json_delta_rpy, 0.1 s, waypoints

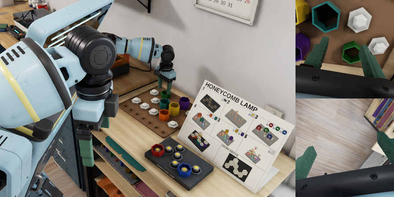R 349 -254 500, 0 0 -100, 0 100 0, 110. L 430 650 86, 0 -2 -100, -75 67 -1, 56. Base. Camera 509 -712 927, -10 83 -55, 99 15 4

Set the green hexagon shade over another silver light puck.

{"right": {"position": {"x": 0.1, "y": 0.0, "z": 0.1}, "rotation": {"roll": -0.1, "pitch": 0.1, "yaw": 0.0}}, "left": {"position": {"x": 8.1, "y": 52.5, "z": -18.2}, "rotation": {"roll": 0.6, "pitch": -0.3, "yaw": 3.4}}, "base": {"forward": -0.2, "left": -0.1, "turn_left": 0.0}}
